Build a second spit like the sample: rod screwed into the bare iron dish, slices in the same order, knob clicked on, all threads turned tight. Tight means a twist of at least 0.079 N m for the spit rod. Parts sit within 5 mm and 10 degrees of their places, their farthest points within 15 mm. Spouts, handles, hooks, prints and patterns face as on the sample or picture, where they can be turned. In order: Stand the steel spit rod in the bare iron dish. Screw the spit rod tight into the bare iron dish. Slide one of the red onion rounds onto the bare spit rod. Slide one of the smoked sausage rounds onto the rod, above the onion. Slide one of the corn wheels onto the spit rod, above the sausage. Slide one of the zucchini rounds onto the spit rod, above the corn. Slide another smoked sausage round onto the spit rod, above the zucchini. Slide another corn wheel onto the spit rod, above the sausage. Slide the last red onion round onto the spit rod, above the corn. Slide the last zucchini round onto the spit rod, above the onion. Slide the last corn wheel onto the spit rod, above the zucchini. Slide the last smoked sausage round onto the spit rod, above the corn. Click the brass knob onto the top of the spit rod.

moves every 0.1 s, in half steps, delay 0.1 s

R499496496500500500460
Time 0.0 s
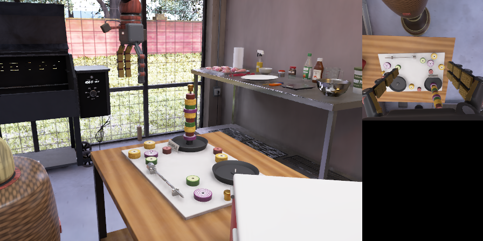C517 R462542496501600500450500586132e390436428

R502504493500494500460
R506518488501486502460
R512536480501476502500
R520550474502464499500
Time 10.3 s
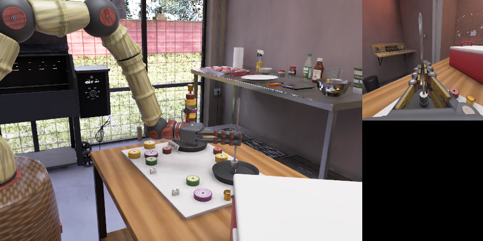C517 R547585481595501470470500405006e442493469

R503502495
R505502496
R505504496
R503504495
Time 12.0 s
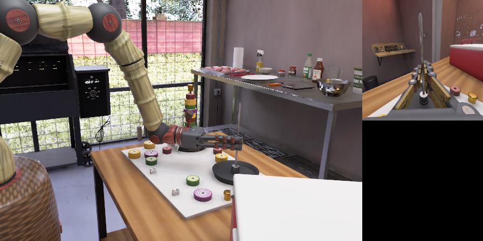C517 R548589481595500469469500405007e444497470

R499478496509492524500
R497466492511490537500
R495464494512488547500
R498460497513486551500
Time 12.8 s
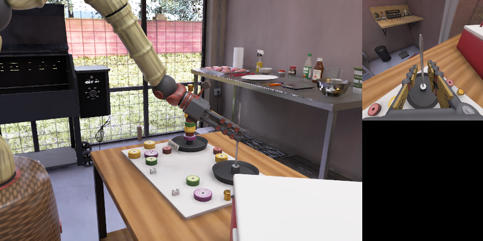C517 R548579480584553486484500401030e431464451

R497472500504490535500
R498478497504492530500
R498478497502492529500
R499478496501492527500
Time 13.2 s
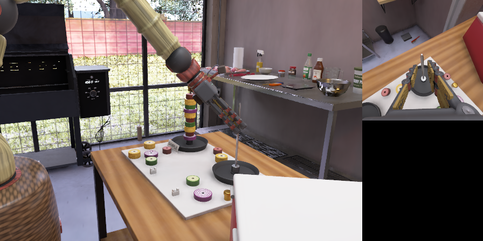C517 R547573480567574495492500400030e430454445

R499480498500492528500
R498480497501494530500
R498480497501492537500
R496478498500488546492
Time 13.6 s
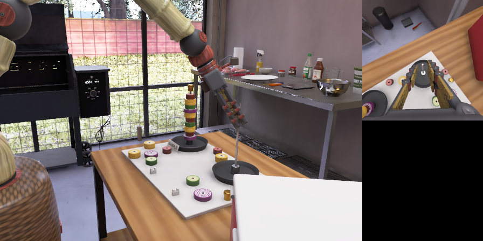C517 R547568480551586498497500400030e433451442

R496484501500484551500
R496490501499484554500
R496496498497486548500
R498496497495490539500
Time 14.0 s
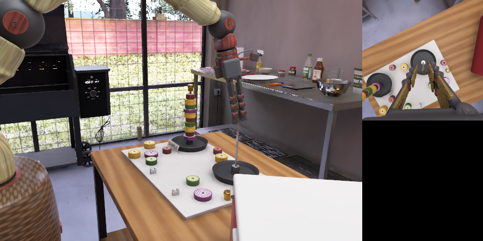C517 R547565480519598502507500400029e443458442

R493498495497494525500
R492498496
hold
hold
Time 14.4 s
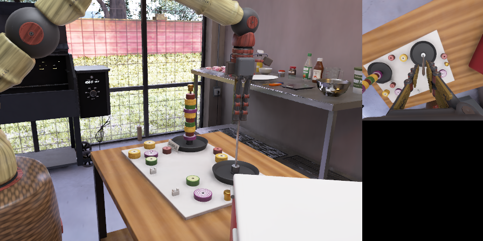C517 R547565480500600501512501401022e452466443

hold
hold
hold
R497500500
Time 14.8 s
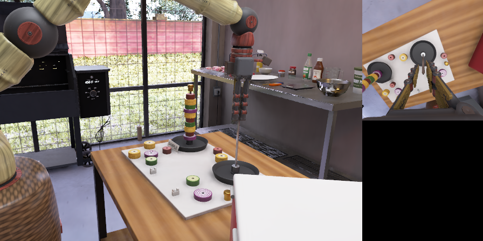C517 R547564480500600500512500401022e452466444

hold
R497498500
hold
hold
R495494497498500514485
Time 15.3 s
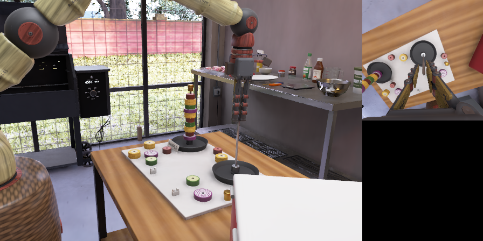C517 R547565480500600500512500401022e452466444

R492492493495500527500
R498496494498500520500
R500498497499504508500
R496494498501524502500
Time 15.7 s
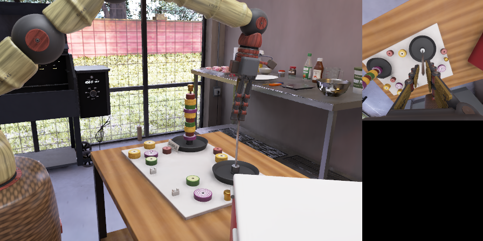C517 R547565480488599498512500401016e458473445

R493494501500552500500
R495494504500582500500
R499494506500602500500
R501494504500612500500
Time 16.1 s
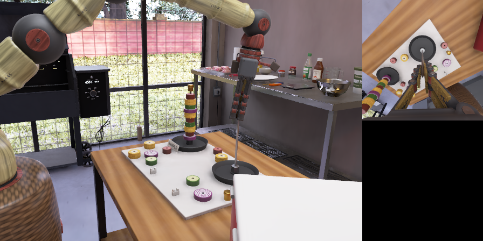C517 R547565480487599503476500403007e458472443

R504494505498614501500
R505494503498614501500
R507494502499614498500
R506494498499614498500
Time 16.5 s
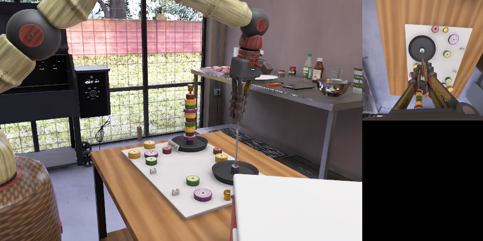C517 R548565481493599512412500452007e455469441

R505494496500614500500
R505494493498614501500
R504494492498614501500
R504494492498614501500
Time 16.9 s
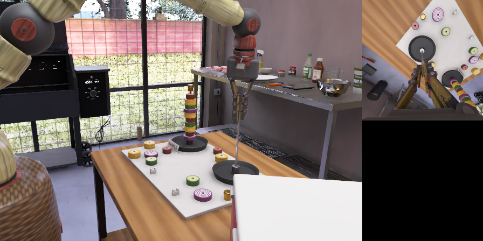C517 R549565481504599512406500534007e451464440

R501494492497612500500
R500494490497612500500
R497494490500614500500
R496494488500614500500
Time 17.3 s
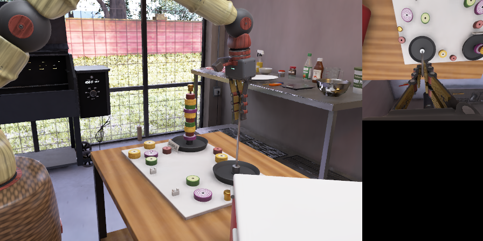C517 R550565480512599505462500593007e448462441

R494494489498614501500
R493494491498614501500
R491494492498614501500
R491494495498614501500
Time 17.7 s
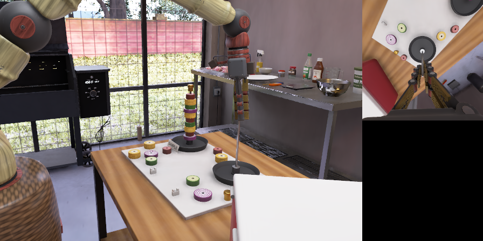C517 R550565478511599495544500590007e448463444

R489494496497614500500
R489494499499614498500
R488494501500614500500
R490494503500614500500
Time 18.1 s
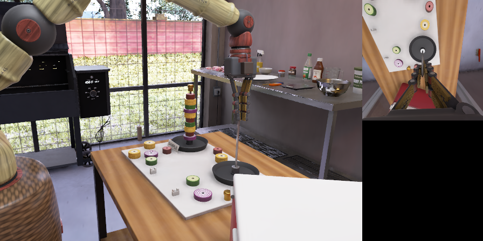C517 R549565477504599488596500526007e452467446

R491492505500614500500
R491492505500614500500
R494492505500608500500
R495492504500576500500
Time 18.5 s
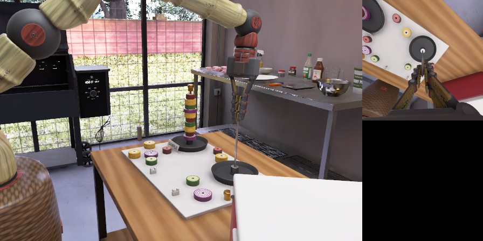C517 R547565478493599489584500445007e456472447

R497492502500540500500
R497492502500516500500
hold
hold
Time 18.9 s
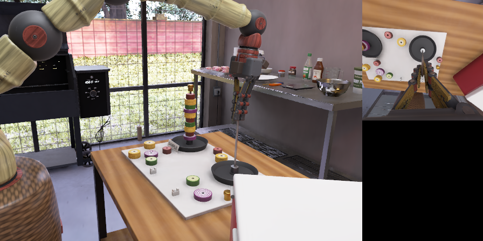C517 R547565479489599493557500418007e458473446

R497492500502500499508
hold
hold
hold
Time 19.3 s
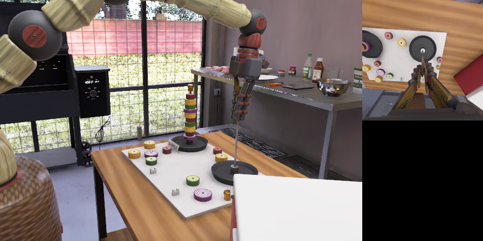C517 R547565479489599493557501418008e457473446

hold
hold
hold
hold
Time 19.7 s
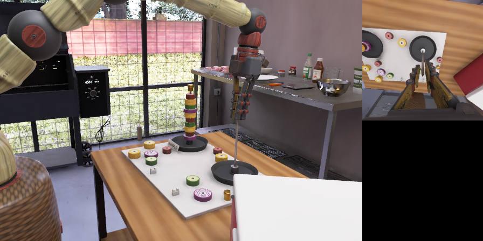C517 R547564479489599493557501418015e457473446

R496498498500496500500
R496498495500474500500
R497496492500446500500
R497496492500418500500
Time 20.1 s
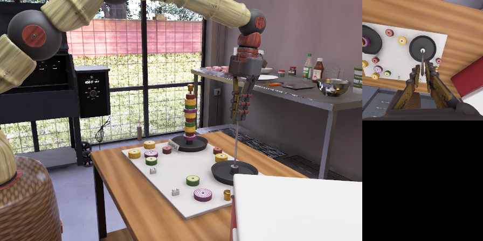C517 R547565478490599492567501426015e457473446

R501496494502398499500
R502496496502390499500
R503496495502388499500
R505496496502386499500
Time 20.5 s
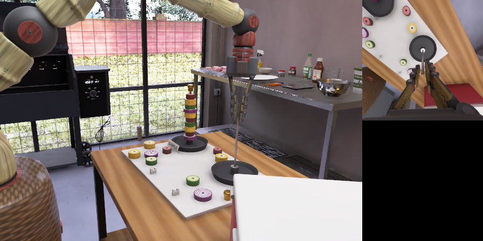C517 R547564477499599488600500492015e454470447

R506498498502386499500
R504496499502386499500
R503496500500386500500
R502496503500386500500
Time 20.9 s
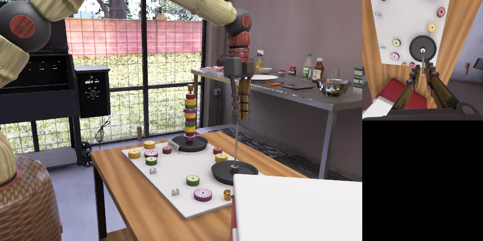C517 R549564477509599491572500569015e450465445

R502498503502386499500
R502496503502386499500
R500496503502386499500
R499496506502386499500
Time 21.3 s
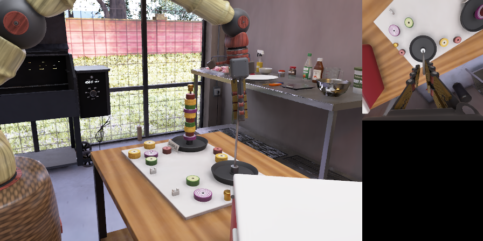C517 R550565478513599501496500600015e447462442

R497496505500386500500
R497496505500386500500
R494496505502386499500
R492498503502386499500
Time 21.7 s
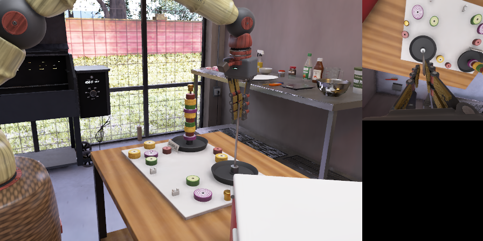C517 R549564480508599510423500564015e448463440

R491498502500386500500
R491496502500386500500
R491496502502386499500
R492496499502386499500
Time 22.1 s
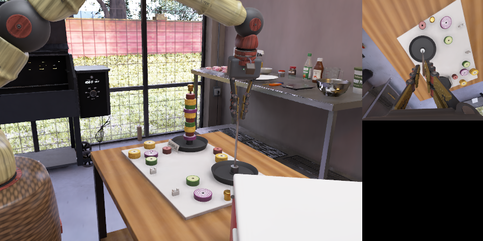C517 R548564481498599513401500485015e452466440

R490498497500386500500
R490496497500386500500
R492496496502386499500
R492496493502388499500
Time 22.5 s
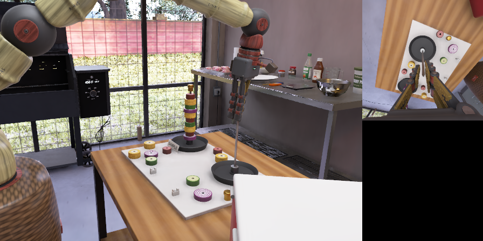C517 R547564480489599507446500416015e456471442

R492498493500394500493
R493496495500424500500
R496496498500458500500
R498498497500484500500
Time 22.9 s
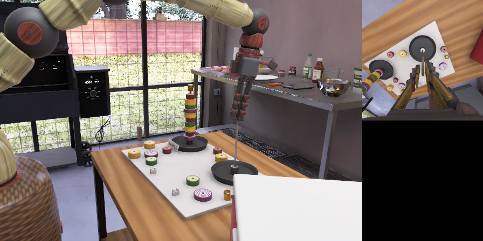C517 R546564479487599499508500400012e458473444

hold
R499496498500500500497
hold
hold
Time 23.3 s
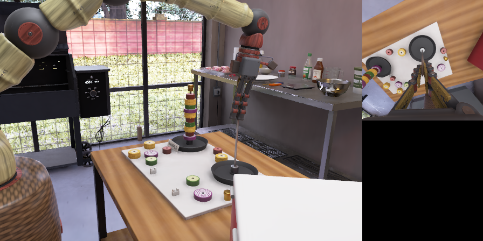C517 R546564479487599498513500401007e458474445

hold
R498496501502526499500
R497496502500556500500
R500496503500582500500
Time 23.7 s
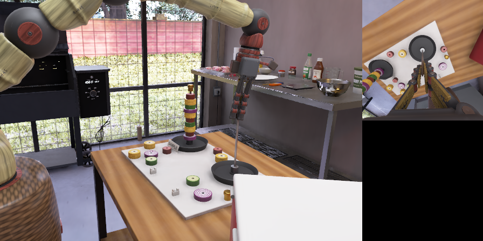C517 R546564479487599500500500400006e458474444

R501496504500602500500
R504496505500612500500
R505496503500614500500
R506496501498614501500
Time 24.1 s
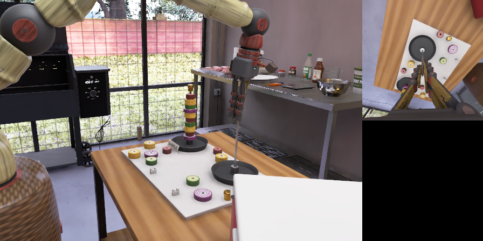C517 R547564480490599509432500427006e457471442

R506496501497614500500
R506496498497614500500
R505496496500614500500
R505496493500614500500
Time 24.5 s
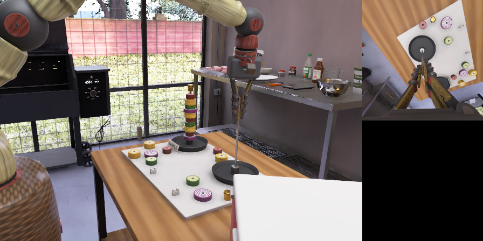C517 R548564481500599513400500503006e453467440

R504496492498614501500
R503496490498614501500
R501496489498614501500
R500496490498614501500
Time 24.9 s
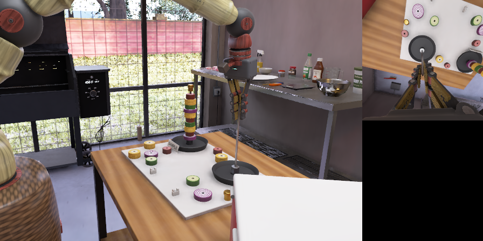C517 R549564480510599509436500577006e448463440

R499496488498614501500
R496496488498612501500
R494496489498614501500
R493496491500614503500
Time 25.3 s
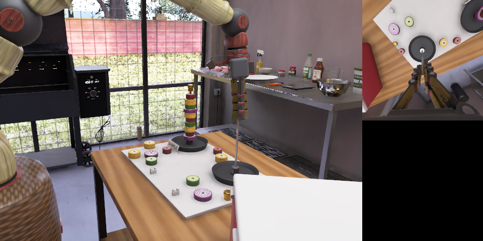C517 R550564478514599499514499599006e447462442

R491496492500614503500
R489496493498614501500
R489494496498614501500
R489494499498614501500
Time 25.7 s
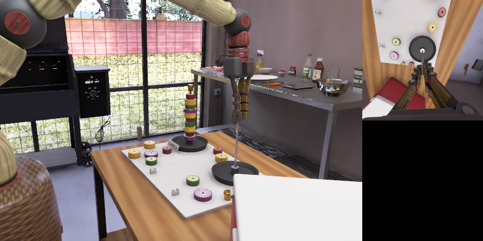C517 R549565477508599490584499555006e449465445

R489494499498614501500
R488494501500614500500e534532511
R490494503500614500500e535530508
R492494506498612501500
